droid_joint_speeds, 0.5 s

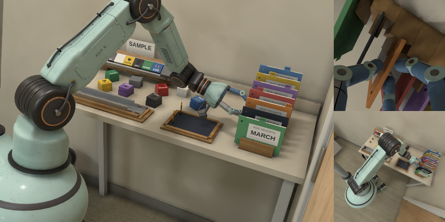R joints 3 37 101 -99 63 58, 557 -248 89, 33 -89 -31, 94 34 1, 20, tips 0 -18 147, 15 9 147, -16 9 147. Torso joints 190. Base. Camera -449 -803 698, 64 59 -49, 70 -71 7

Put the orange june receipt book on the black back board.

[0.00, 0.00, 0.00, 0.00, 0.00, 0.00, 1.00, 0.000, 0.015, 0.000, -0.015, -0.008, 0.000, 0.013, -0.008, 0.000, 0.000, 0.000, 0.000, 0.000]
